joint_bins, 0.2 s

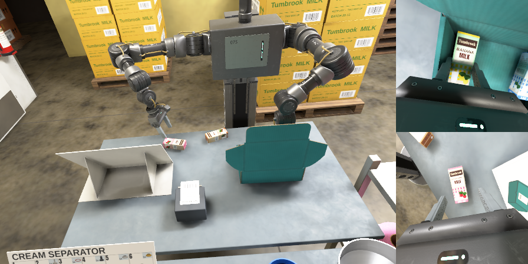R joints 109 81 -121 122 -63 7 -128, 373 -429 897, 7 30 -95, 98 -22 0, 75. L joints 96 9 -125 97 -61 -18 -4, 568 137 830, 34 11 -93, 0 -99 -11, 46. Torso joints 726. Base. Camera 1363 -185 1685, -77 -7 -63, -1 100 -9

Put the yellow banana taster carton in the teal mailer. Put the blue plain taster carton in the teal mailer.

127 128 127 128 130 127 127 174 120 127 127 121 130 124 123 142 130 128 128 128
